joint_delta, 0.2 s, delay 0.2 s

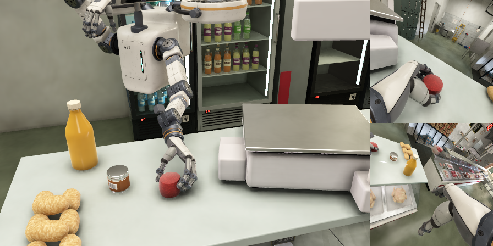R joints 148 9 -83 85 -69 101 -100, 319 55 350, 0 0 -100, 100 0 0, 96, tips 15 -12 123, 21 106 124, 4 106 125, -13 107 122, -28 104 102. L joints 56 38 -11 38 -1 -38 103, 652 568 41, 83 2 -55, 3 -100 -1, 56, tips 15 -12 124, 21 -82 125, 4 -85 125, -12 -82 121, -28 -82 109. Torso joints 830. Camera 1287 1037 603, -75 -49 -44, -53 85 -4

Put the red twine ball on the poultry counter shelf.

L501499500498500500499516t500509500i500493500m501496500r500493500l500492499
